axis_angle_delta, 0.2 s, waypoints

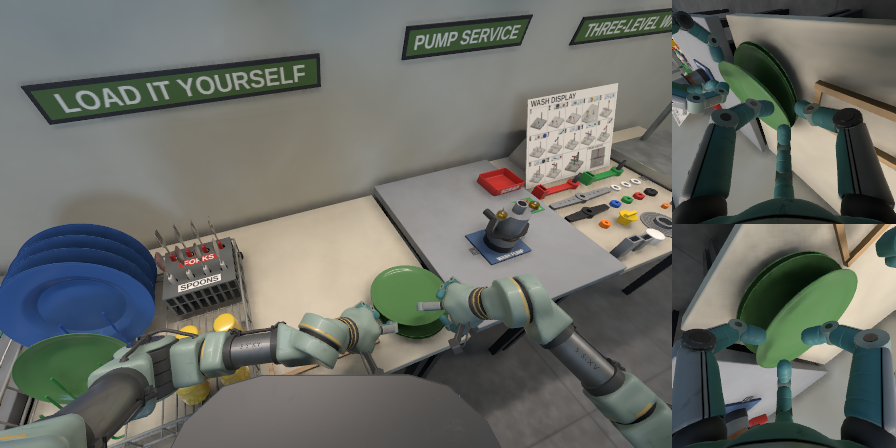R 438 -238 841, 41 29 -87, 71 50 50, 43, tips 0 -30 133, 25 15 132, -25 15 133. L 395 -102 840, 44 -55 -71, -61 39 -68, 28, tips 0 22 146, 19 -11 146, -18 -11 147. Base. Head 0 46. Camera 105 -2 1474, 70 0 -72, 0 -100 0

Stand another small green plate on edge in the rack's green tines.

right position: 0.0 0.0 0.0; rotation: -0.89 -0.42 0.20 0.1; gripper: 4.2; thumb: 0.0 0.2 -0.1; index: 0.0 0.0 0.0; middle: 0.0 0.0 0.0
left position: 1.7 -1.9 -1.6; rotation: -0.78 -0.10 0.62 4.5; gripper: 2.8; thumb: 0.0 0.0 0.0; index: 0.0 0.0 0.0; middle: 0.0 0.0 0.0
base: 0.0 0.0 0.0
